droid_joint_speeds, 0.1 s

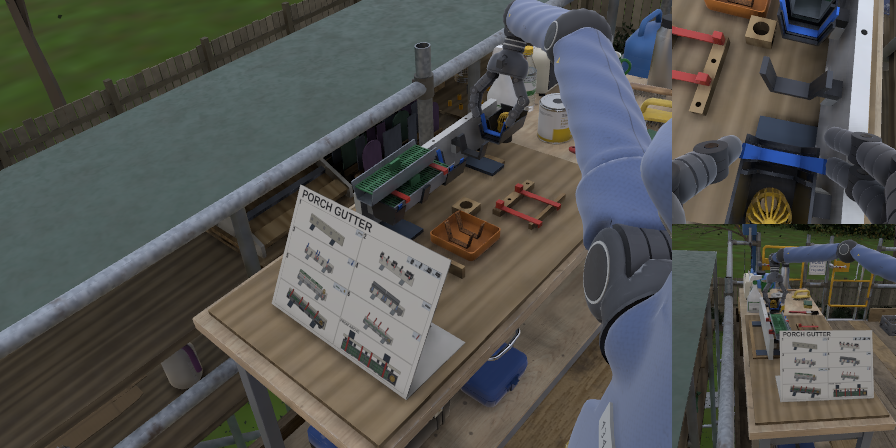R joints 11 104 -83 34 -18 91 108, 162 -1203 173, 29 35 -89, 84 -53 6, 76, tips 0 -50 177, 15 47 178, -15 49 178. Torso joints 691. Base. Camera 348 389 1050, 15 -78 -61, -99 -9 -13

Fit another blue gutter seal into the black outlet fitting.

[0.01, -0.04, -0.02, -0.05, 0.00, 0.01, -0.01, 0.52, 0.000, 0.000, 0.000, 0.000, 0.000, 0.000, 0.000, 0.000, 0.000, -0.001, 0.000, 0.000, 0.00]
